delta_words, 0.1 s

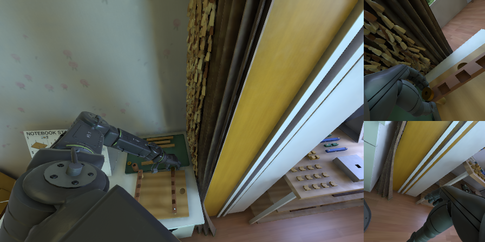R 311 863 -94, -3 100 -9, 31 10 94, 81, tips 13 -10 103, 18 89 104, 3 90 105, -11 90 102, -24 88 86. L -51 758 387, -1 100 0, -98 -1 -19, 32, tips 13 -17 104, 19 -62 105, 5 -61 105, -8 -34 55, -18 -32 49. Base. Head 35 45. Camera 1596, 0 70 71, 100 0 0

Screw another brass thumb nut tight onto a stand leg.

R right 0 L left 2 near 1 ccw 34 close 1t500499500i501501500m500500500r500501500l500500499 B500500500 E499500
